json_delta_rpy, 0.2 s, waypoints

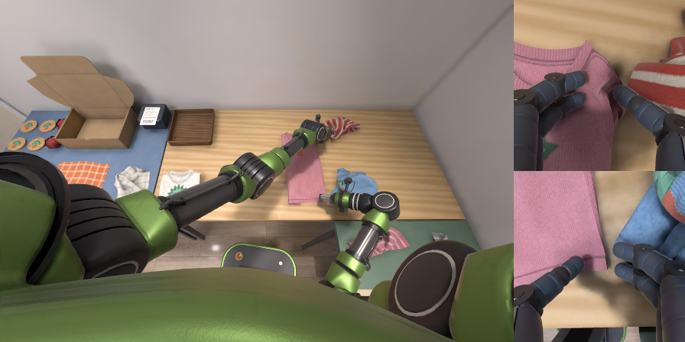R 406 -248 30, 35 22 -91, 4 -98 -21, 28, tips 0 -23 145, 12 21 146, -12 22 147. L 716 -173 30, 48 11 -87, 21 -98 0, 27, tips 0 23 145, 12 -21 146, -12 -21 146. Base. Head 9 63. Camera 96 8 813, 45 7 -89, 15 -99 0

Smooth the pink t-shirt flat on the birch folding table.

{"right": {"position": {"x": 0.7, "y": -3.0, "z": 10.4}, "rotation": {"roll": 0.0, "pitch": 0.3, "yaw": -0.5}, "grip": 0.23, "thumb": {"thumb_x": 0.0, "thumb_y": -0.3, "thumb_z": 0.2}, "index": {"index_x": 0.0, "index_y": 0.3, "index_z": 0.0}, "middle": {"middle_x": 0.0, "middle_y": 0.0, "middle_z": 0.3}}, "left": {"position": {"x": 1.5, "y": -2.6, "z": 10.4}, "grip": 0.22, "thumb": {"thumb_x": 0.0, "thumb_y": 0.6, "thumb_z": 0.1}, "index": {"index_x": 0.0, "index_y": -0.7, "index_z": 0.0}, "middle": {"middle_x": 0.0, "middle_y": -0.8, "middle_z": 0.2}}, "base": {"forward": -0.3, "left": 0.1, "turn_left": 0.0}}
